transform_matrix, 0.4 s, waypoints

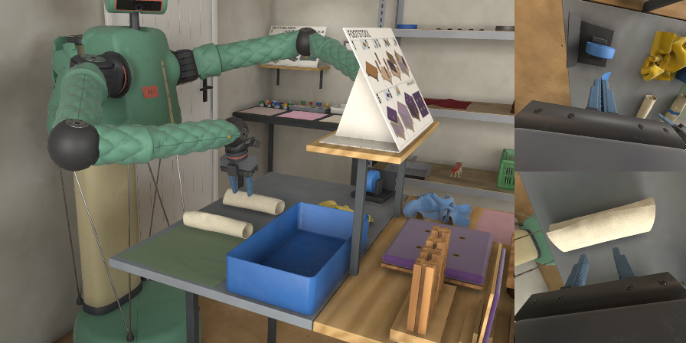R 572 -111 873, 1 26 -97, 100 -3 0, 45. L 861 260 999, -1 -17 -99, -13 -98 17, 2. Base. Camera 1311 -1423 1385, -44 85 -28, 88 47 2
right matrix: 0.029 1.000 0.010 0.572 0.966 -0.030 0.257 -0.111 0.258 0.002 -0.966 0.873; gripper: 0.045
left matrix: 0.992 -0.128 -0.007 0.861 -0.127 -0.977 -0.170 0.260 0.015 0.170 -0.985 0.999; gripper: 0.002
base: 0.000 0.000 0.000

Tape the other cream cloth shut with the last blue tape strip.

right matrix: 0.028 1.000 0.010 0.572 0.966 -0.030 0.256 -0.110 0.256 0.002 -0.967 0.873
left matrix: 0.995 -0.098 -0.024 0.782 -0.099 -0.914 -0.394 0.220 0.016 0.395 -0.919 0.998; gripper: 0.000
